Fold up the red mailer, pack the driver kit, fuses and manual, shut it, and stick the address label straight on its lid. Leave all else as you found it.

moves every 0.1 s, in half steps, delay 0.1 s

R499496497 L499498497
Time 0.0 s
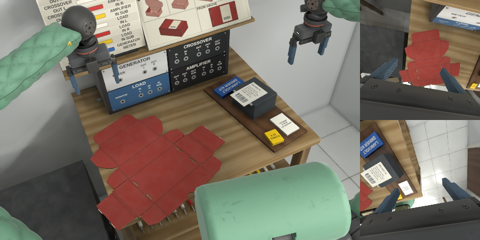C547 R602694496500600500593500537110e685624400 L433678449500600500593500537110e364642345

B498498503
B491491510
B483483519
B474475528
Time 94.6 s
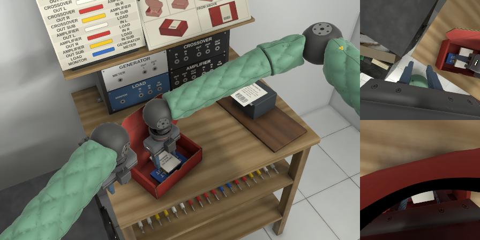C547 R480737422500600500570500572057e598652457 L452706379488599512569500572034e420641252

hold
R503498499
hold
hold
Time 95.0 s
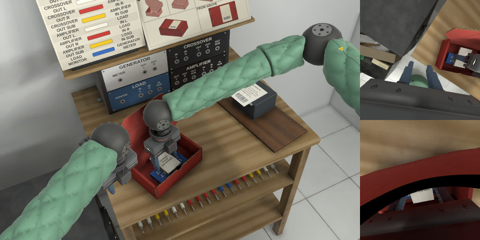C547 R480737422500600500570500572065e598653457 L452705379488599512569500572034e420641252

hold
R503456499
R508418501500494500475 L504492501499504502500
R531420508500466500500e530468505 L508474512494528500500
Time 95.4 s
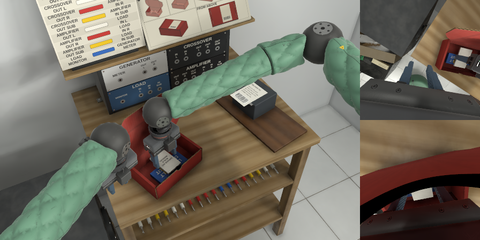C547 R480732422500600500570500572065e599652457 L452706379488599512569500572034e420641252

R558446516499436502500 L513456527491554496500
R565468527496422509500 L517448534489568496500
R559480531493422519500e586526520 L518446537486570497500e509486555
R550492532491424522500e588532516 L515448534486568497500e511484560
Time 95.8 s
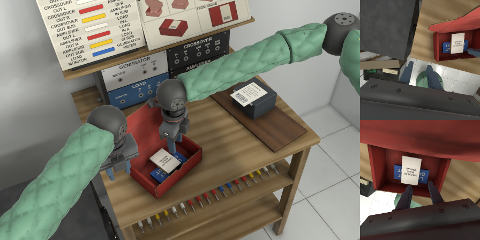C547 R490722426496600498531503595040e612647460 L455697384494599509592502540034e421639258

R548492531491422524500e587538514 L514446535487572495516e513486561
R545498528491422524500e576544510 L514450542489570496500e516494570
R542498529492422527500 L512452558493572497500e520494583
R531510525493426534500 L510460581496570500500e527496598
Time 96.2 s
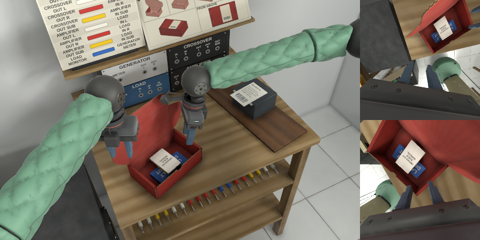C547 R500721433483597485473510596040e632653463 L457686393500600501599500489034e423635268

R521520519494434538500 L507468599497570501500e533502609
R515522512495446536500 L510476609500572500500e539506616
R508516507496462526500 L513482601502566501500
R502508501499478515500 L518496577502542501500
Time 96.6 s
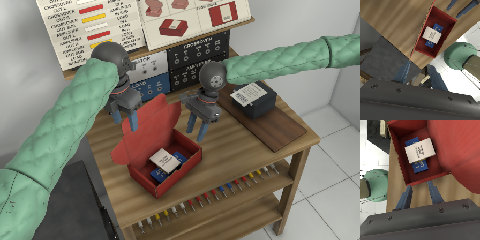C547 R504725437469590469433502574040e646664463 L459681415501600499580499440050e429633289

L518508548502516501500
L513510522
hold
L501498498502500501500
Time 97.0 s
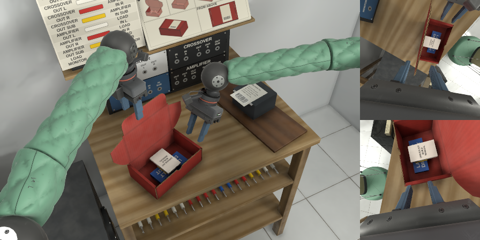C547 R504726438467588467428499570040e648666463 L462682425500600499572499431050e434635301

hold
hold
hold
R500498496
R498496493 L498496495
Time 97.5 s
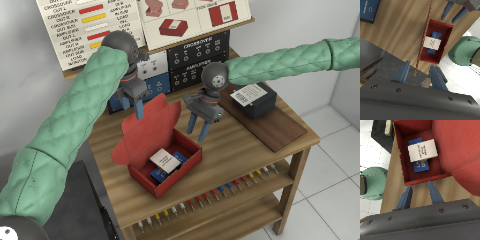C547 R504726438467588467428500570040e649667463 L462682425500600500572500430050e434635301

hold
hold
hold
R498510495 L501538496500500500492
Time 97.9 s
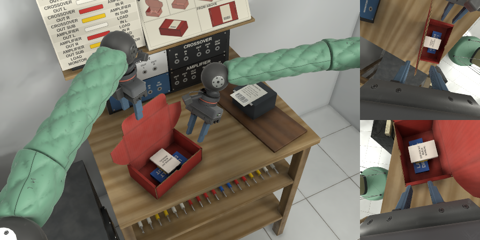C547 R504726437467589467428500570040e648666463 L461682424500600500572500431050e434635301

R497522492 L502574494500500500460e498542512
R497524492 L500560494500500500460
R498516495 L502518494505500504460
R501510498500500500500 L509500486525500524472
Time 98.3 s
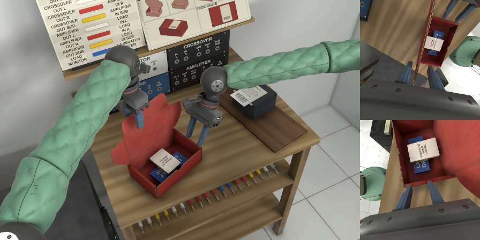C547 R503729436467588467428500570040e647668463 L461693424500600500572500430028e433639300

L516500480546500548500
L517502479557500558500
R500510496 L513504482557500558500e491470462
L512506485555500557500e497474480
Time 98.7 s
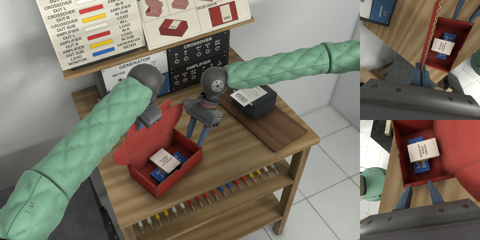C547 R504729437467588466428500570040e647669463 L464693421472592526567538436002e429636291

L508508490556500556500e499498497
L505510491554502555500e501522513
L504512495554500555500e504538529
L502512494554500555500
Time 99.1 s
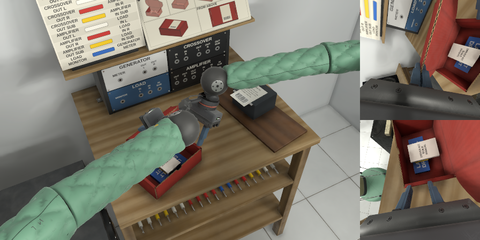C547 R503729436467588466429500570040e647669463 L467695419441556558540583461002e429633287

L501512496554498555500
L501512498552498554500e515556557
L501514498551498552500e520552561
L500510500535498537500e512550541
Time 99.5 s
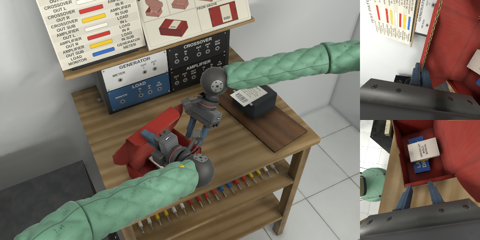C547 R503730436467588466429500570040e647669463 L467698418429502570502600499002e430643295

L498504499515498516518e501550513
L496496500481496482500e476568461
Re485510501 L496488500452496452534e463586428
R503496497e485510501 L488482493443498442500e468560428
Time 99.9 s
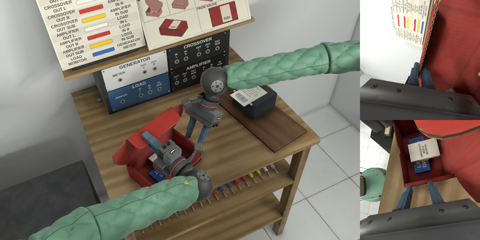C547 R503730436466588466428500570040e647669463 L467699419429486569490599509019e429653296

R506476500501500496495e491492501 L482480487449500448500
R511432511507500494500e489462502 L477482483455500455500
R517384524513500488500 L476480480455500455500
R508370531517500483500 L461484468454500452500
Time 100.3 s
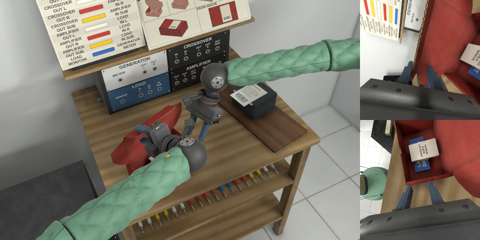C547 R504724438468589468428500570035e648665463 L464696417433539564528592473036e424656284

R489372541518500481507e444426500 L440484456451500449506
R461398552516498485500 L437494459451504443500
R437430564513500488500 L451506473459508433500
R437474557507500492500 L468516490463510428500
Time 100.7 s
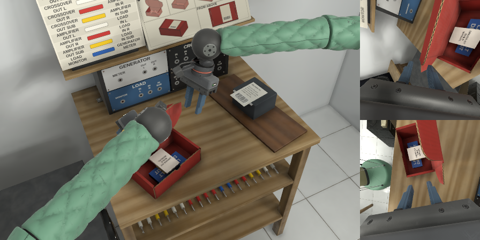C547 R502699446479595479428499570039e640650463 L453694410456578544557562446042e422650272

R453510538 L477520500466510427500
R474520518e458510499 L487516501471508435500
R492510503 L492512499480506452500
L496504494488504470500
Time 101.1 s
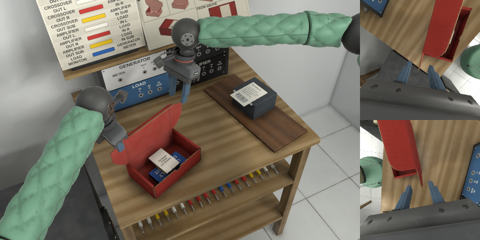C547 R492699456483597481428500570042e629649463 L447698409505597524572513432042e421657272

L500500496
hold
hold
hold
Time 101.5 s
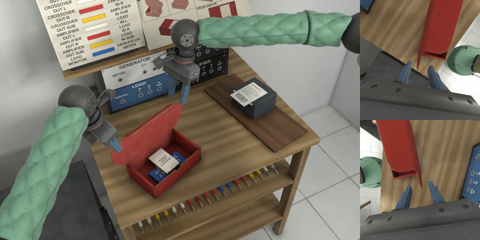C547 R491698455482597482428500569042e628649463 L447699409518596519572500430042e421660273

hold
hold
R503496499 L503498499
hold
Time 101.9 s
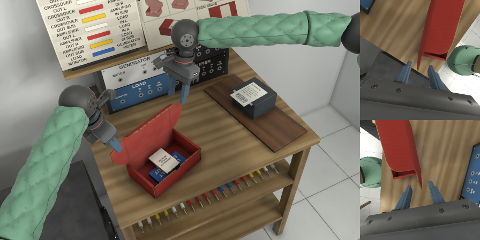C547 R491699455482597482428500570042e628649463 L447699409518597519572500430042e421660273

hold
R500502496500500500495 L501502498500500500495
R491528490501500503500 L504528501501500503500
R484552485505500504500 L506552507503500503500
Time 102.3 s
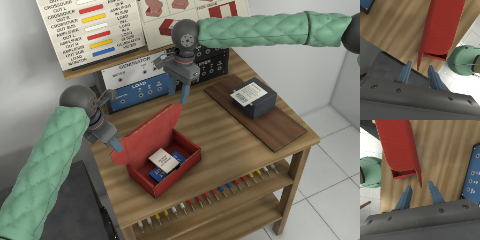C547 R491699455482597482428499570042e629649463 L447700409518597519572500430037e421660274

R488542487 L505542504503500503500e503522510
L502514501
hold
R503494497499500502463 L503494497500500500463
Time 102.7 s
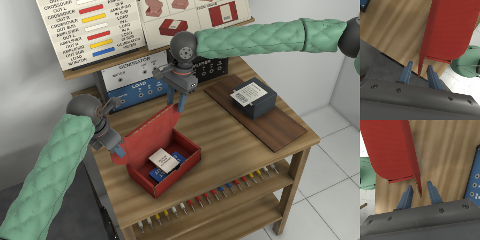C547 R489707454480597484428497570037e627653463 L447707411516597520572502430037e421663274

R501496498
hold
hold
hold
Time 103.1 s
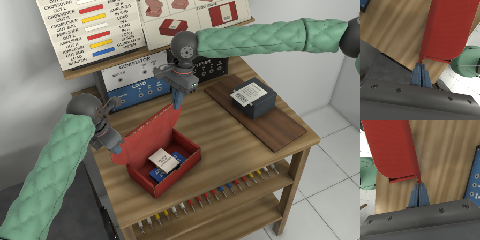C547 R489706454480596483428497569002e628653463 L448707410516597520572502431002e421663274

hold
R502498494499524497500e492498499 L504498495499478497500
R504498491497550497500 L507498494498452495500
R506498485497568497500 L512498492497432497500
R508498479499580497500e503486499 L519498490499420497500
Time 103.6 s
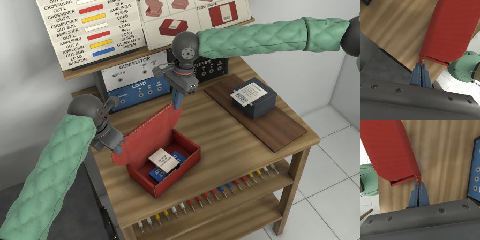C547 R490706453478596485441499581001e629652463 L448707410514597522582501443002e421663273

R507498475502584501500e503482499 L523498490504416501500e504490501
R507500471505586504500e501482498 L527500491505414504500e500488511
R505500470505586508500e490486498 L528500494509414505500e506492517
R503502469505584510500e482490497 L529502496513416505500e503498527
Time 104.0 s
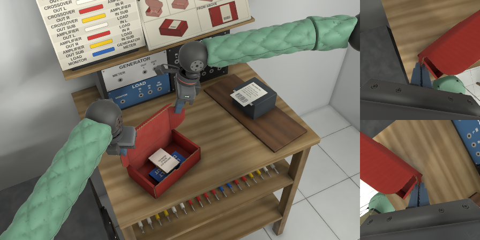C547 R491707449472596502498498600002e633647463 L452707408498596527600502501002e421659271

R504504467505584515500e477494498 L531504497517416506500e505502532
R502506467507578520500 L531506497521420506500e509506533
R504508467512566526500 L530508494526432510500e506518528
R507512471513550528500 L527512491529452513500e504524519
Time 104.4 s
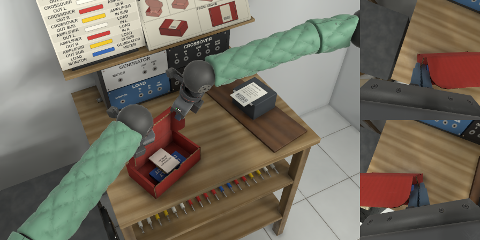C547 R492708443468592525556497583002e631645462 L458708408475592530581503559002e422658275

R513518473520530531500 L527518487533472521500e501524509
R519528473531514537500e500526500 L527528480538486529500e499534497
R523532474539502538500e519560505 L526532478541496537500e496542488
R523536474541496537500e519580505 L524536475540502541500e500548494
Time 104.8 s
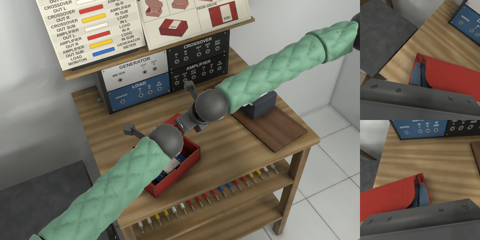C547 R495711438456576547575503566002e632647463 L464712405452577543564497577002e422662276

R520540480542494535500e514582503 L519540479537506544500e503556499
R517538483543494533500e504570501 L516540480535508543500e504550501
R512532485535494526500e498558499 L512532485526506533500e502530505
R506518490522496515500 L508520490516504521518e504530506
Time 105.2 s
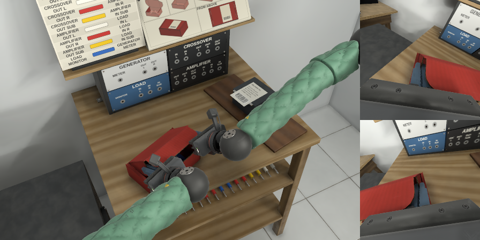C547 R499719434437544564572504569002e637663464 L468720401435545561567497574002e422671275

R503508493512498507500 L505510493508502512500e503524503
hold
hold
R501498498 L501496496
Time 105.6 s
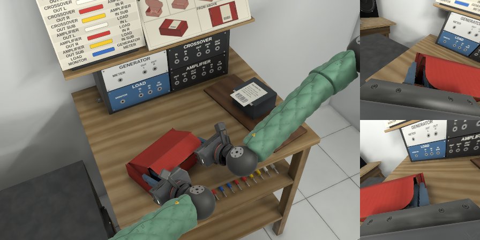C547 R500722433433532566571501571001e637668463 L469723400432533565569498573020e422675276

L515490482
L531480463498502499500
L508470445474508494500e486456458
L467464434445516488540e478410419
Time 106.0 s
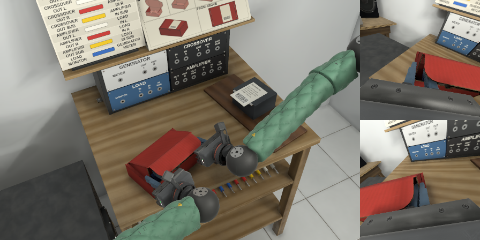C547 R500722433433532566570501571001e637668463 L472721397432533566569499572020e422675275

Re492504499 L457454445431528489500e480390411
L469452464433540496500e490394430
L480448484434548500500
L488450493435550503540
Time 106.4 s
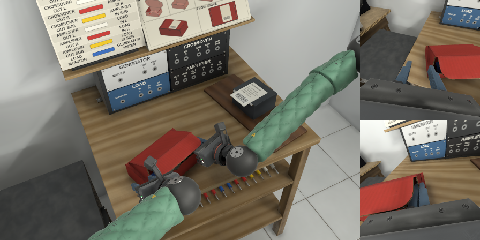C547 R500722433433532567571501571001e637667463 L466713386447564556582523552054e419654258

L497450503437552502540
L501452509438552500525
L512462526443556491500
L523472541448558480500
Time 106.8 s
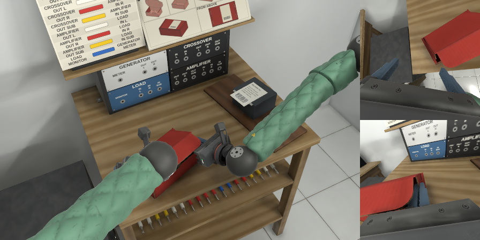C547 R500722433433532567571501571001e637667463 L464703386464586538593537504106e421635258

L529478552450558474500
L532478557452560473500
L541494561456554470500
L552510565455548466500e538536636
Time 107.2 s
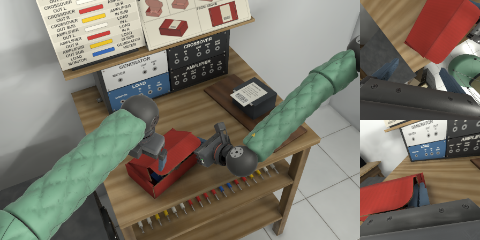C547 R500722433433532567571501571001e637667463 L469698397492599512588513454106e425631274

L569538571457536460500e548556649
L582562576461522457500e556580652
L562568551473510470500
R499498497500500500518 L527558519
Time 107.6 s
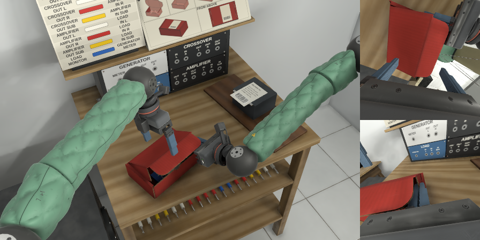C547 R500722433433532566570501571001e637668463 L482705413520596481570472434106e434641302

L500536496
R501496492498500499520 L498524493502500501500
R516488480
R536482469499498497500e515494499 L501506498
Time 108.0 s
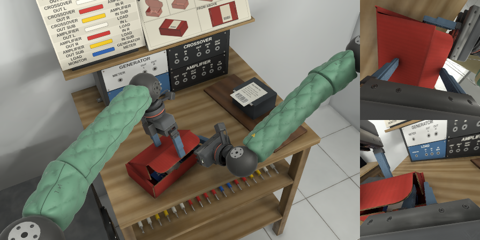C547 R500722433433532566570501571021e637668463 L486715415525594476567465435106e435648308

R547478490495486479500e556458500
R550478526489468457500e605420493 Le505508510
R546480543488452448540e619406485
R531486537490442453540e601420481
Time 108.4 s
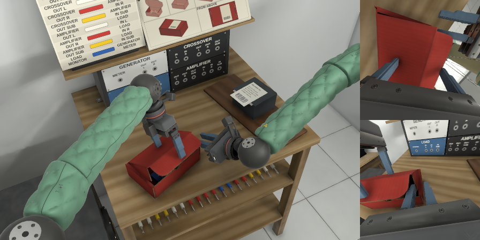C547 R509719432432545558562494578021e650659463 L486716416525594476567465435106e435648309

R515488529491440462527e567422481
R503494520492442469500
R495492513494448476500
R495496513496452477500
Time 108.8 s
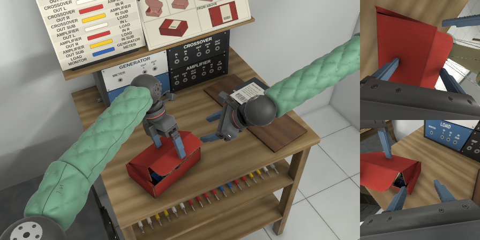C547 R513718439431568525522486597070e666642460 L486716415525594476567465435106e435648308

R496496511497456480500
R495496509496458481500
R495498509496460481500e466488504
R493500508496458481516e469530514
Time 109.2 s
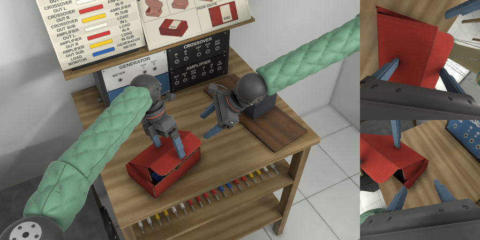C547 R512718442437578501487488598070e663629457 L486716416525594476567465435106e435648308

R480512503496452481500e447548521
R461520496498444482500
R449524489498442482500
R449524487497448486500
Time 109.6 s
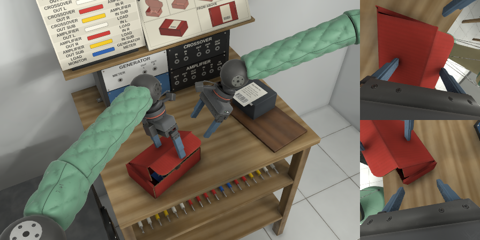C547 R507720443452585480452494588086e654635460 L486716416525594476567465435106e435648308

R459518489497460490500e413532510
R479508492500478496500
hold
hold
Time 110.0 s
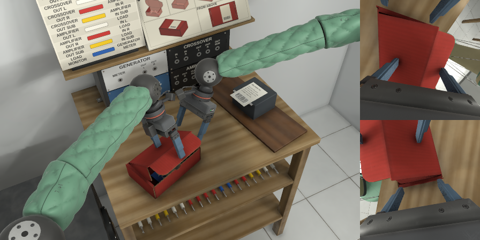C547 R499725442467588466429500570086e639640462 L486716416525594476567465435106e435648308

hold
R499498497
hold
R497498497
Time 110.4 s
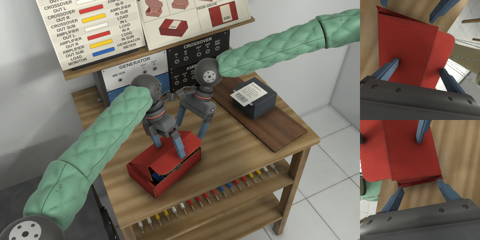C547 R499725441467588466428500570086e639640462 L486716415525594476567465435106e435648308

hold
R499498497
hold
hold
R500512496501498498500 L527498519
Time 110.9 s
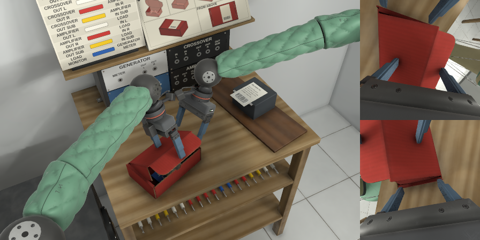C547 R499725441467588466428500570086e639640462 L486716416525594476567465435106e435648308

R499528491 L549500540502498501500e535508558
R498530493 L540508535511498511500e527498542
R500526496 L513514516522498521494
R498520493 L495514502529500526500
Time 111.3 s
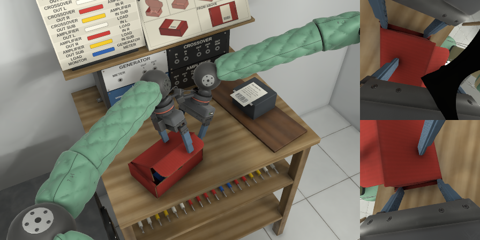C547 R498729441467588466428499569086e638642462 L492717422522595478569469434106e439647314

L489516502527500525485
L488516508523500524500
L487514512520500520487
L489512511520500520500e505486504
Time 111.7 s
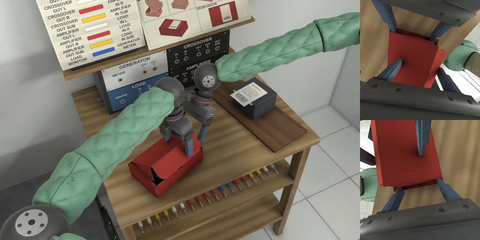C547 R498729441467588466428499570086e637642462 L491720423504600497572495431091e438643311

L490512509520500520488
L496514500523500524500
L503518493525500524494
L509516488513500511496
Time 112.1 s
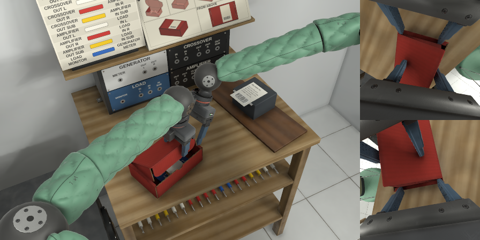C547 R498729441466588466428499570086e637642462 L489723425488599511572516432067e438639310

L512514485494500493503
L512512485481500482500
L509514486473500475503
L509516486469500469500e504548519
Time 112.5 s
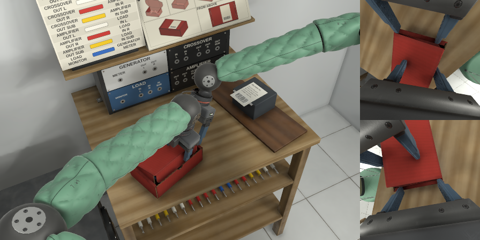C547 R498729441466588466428499570086e637642462 L491726423487598512571518432067e437640310

R500518494 L508516490470500467500e507548522
L505508491479500477500
hold
hold
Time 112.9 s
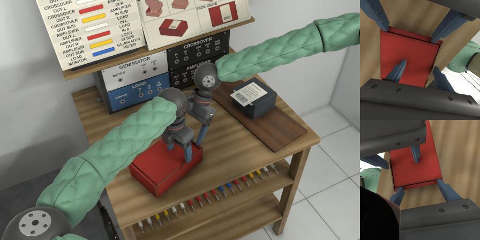C547 R498729441467588466428499570086e638642462 L492728422506600495572492431070e438647312

R501498496 L503488497497500497503
R509478499503502497460e496488499 L495472496497500497460
R529458509515524495460e514446490 L458454480500498500460
R549440517527548491460 L419444460503500503460
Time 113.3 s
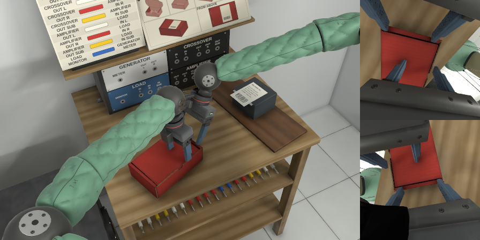C547 R499728441467588467428500570084e638641462 L492727422507599493572490431068e438646312

R559436518533560487468e535422481 L400442449504500506460e466482431
R562438522535562488500e531448486 L395444449506500507472e472482434
R560450527535562488500e522480493 L397450456506500507500e473484436
R560458534537560488500e507480494 L400454460505500504500e478490440
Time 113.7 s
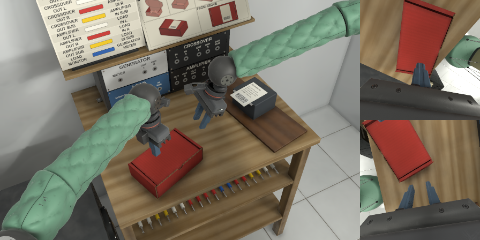C547 R510716446467594500460486591030e648624458 L473715413503600497572495431000e431640296

R565474538543556489500e497490497 L415462465503500503500e482492451
R565486538550548491500e489504502 L440470473503500503500
R569496539557544492500e476510506 L472482483
R570500542559544492500e468526511 L490492492
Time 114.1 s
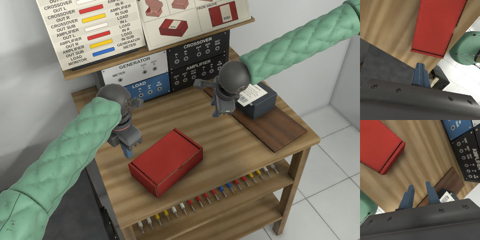C547 R523710454480590540496459591030e652622457 L455707406501600500572499431000e426636283

R567504543559544492500e456530513
R567506543557542492500e445518509
R554502531548534493500 L501498498
R540498519534526494500
